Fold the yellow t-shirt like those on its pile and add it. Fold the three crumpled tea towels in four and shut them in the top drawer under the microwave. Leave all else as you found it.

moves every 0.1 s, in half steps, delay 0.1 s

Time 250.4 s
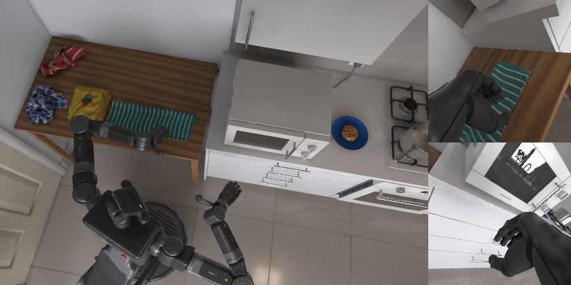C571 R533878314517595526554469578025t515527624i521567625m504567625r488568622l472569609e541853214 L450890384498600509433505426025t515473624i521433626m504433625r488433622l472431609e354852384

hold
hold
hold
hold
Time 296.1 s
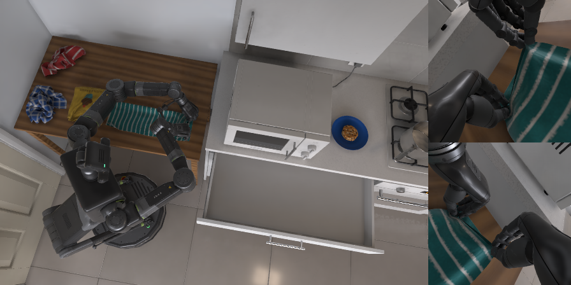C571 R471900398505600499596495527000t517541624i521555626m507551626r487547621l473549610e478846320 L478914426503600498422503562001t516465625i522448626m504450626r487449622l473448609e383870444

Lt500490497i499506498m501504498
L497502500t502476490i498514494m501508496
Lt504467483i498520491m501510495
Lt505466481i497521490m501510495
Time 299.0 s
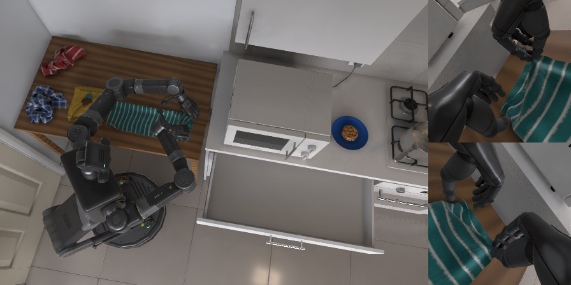C571 R471905398503600499596498528000t517541624i521555626m507551626r487547621l473549610e479849319 L477906427501600499424501565036t513479624i522427626m503429626r487428622l473427609e384866444

R500518497500498503500 L501498491500504500500t501499500m500500499
R498518496500498503500 L500500493500504500500
R497516498 L500500493502504501500t501499500i499501499
R497514498502500501500e500504500 L499500494502504501500
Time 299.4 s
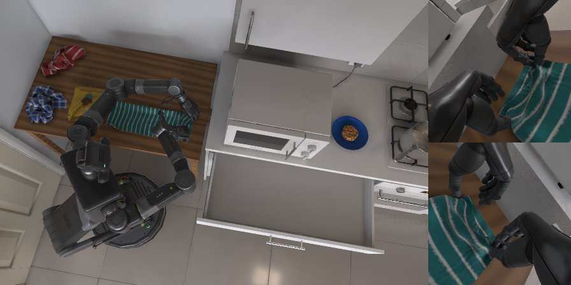C571 R470909398501600499596500530000t517541624i521555626m507551626r487547621l473549610e479852319 L477907426500600500426501567036t514479624i522428626m504428625r487428621l473426609e385867444

R498512499500498503500 L501498496502504501500
R500508497500498503500 L501498496
R500504497
hold
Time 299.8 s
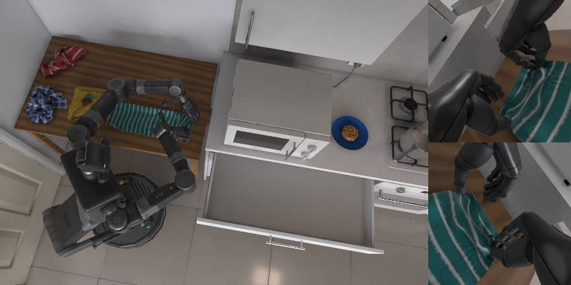C571 R470912398499600499595501530000t517541624i521555626m507551626r487547621l473549610e479853319 L478907425499600500427499569035t515478624i521429625m504428625r487428621l473426609e386867443

hold
Rt503534482i499478490m498489494r500501501l499500500 L500500497
Rt501520490i500490496m498498497r499509501l498507501 L500502497
R501498498t499496499i501507499m498512500r499520502l498515501 L500504497
Rt498482501i501515499m500516500r500519500l500522500 L500506497
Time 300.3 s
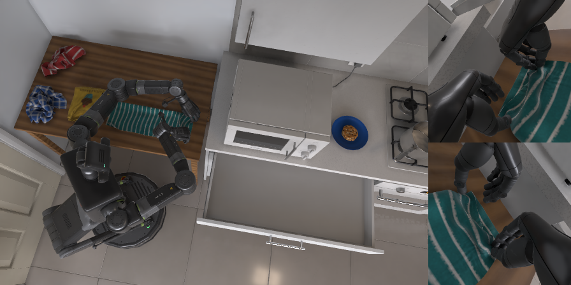C571 R470912398499600499595501530000t517541624i520555626m504551626r487549622l472551610e479853319 L478908425499600500427499569035t515478624i521429625m504428625r487428621l473426609e386867443

R501498498t498479501i500516499m500514499l501517499 L500508497
R501498498i500512500m500512500r501509499l501509499 L498508499
Rt500494500m500506500l501504499 L498508499
R500498500i500501500 L498510499
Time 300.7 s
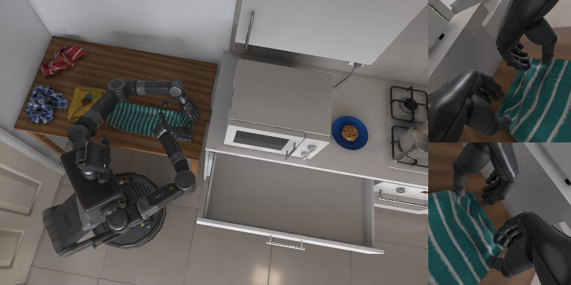C571 R470913398499600499595501530031t515523624i521571625m504568625r487568622l472572610e479853319 L478910425499600500427499569035t515478624i521429625m504428625r487428621l473426609e386868443

R502498501 L500510497
L500510497e503500500
R501498498 L500508497
R501500498 L500508497
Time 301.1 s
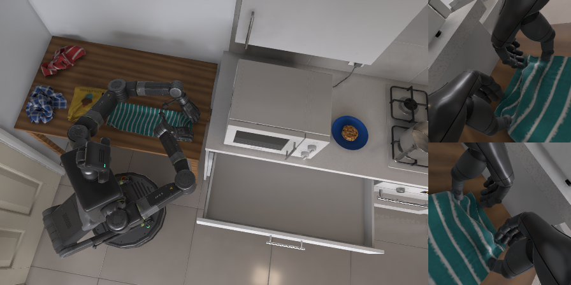C571 R471913399499600499595501530035t515522624i521572625m504571625r487572622l473574609e479853319 L478912425499600500427499569035t515478624i521429625m504428625r487428621l473426609e386869443

R501500498 L500506497
R500502497 L500506497
hold
hold
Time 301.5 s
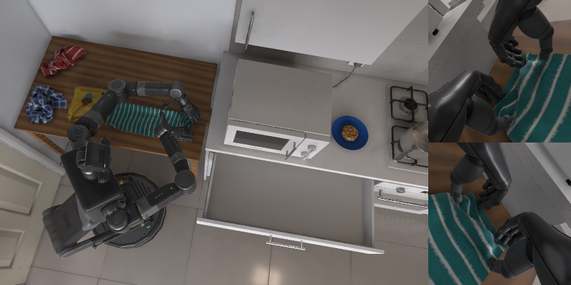C571 R471913399499600499595501530035t515522624i521572625m504571625r487572622l473574609e479853319 L478914425500600500427499569035t515478624i521429625m504428625r487428621l473426609e386869443

hold
R501500498
R501504498 L497500498
R500508497 L498502499
R498508499 L500502497
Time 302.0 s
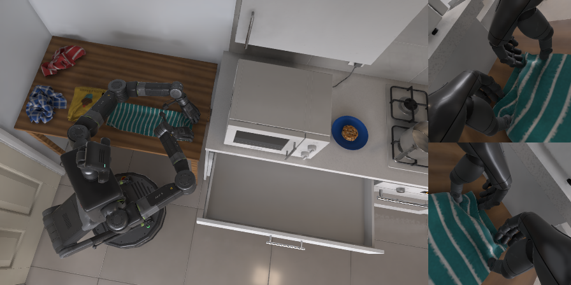C571 R471914399499600499595501530035t515522624i521572625m504571625r487572622l473574609e479854319 L478914425499600500427499569035t515478624i521429625m504428625r487428621l473426609e385869443

Rt500501500 L500502497
Lm501500500
hold
Ri500499500 Li500499501
R498506496t501504500i500498500m500497500r500497500l500497500 Lt500497500i500501500m500502500r500503500l500503500
R496506495500500500500t501506500i500496500m500495500r500494500l500495500 L498502499t500495500i500504500m500504500r500505500l500505500
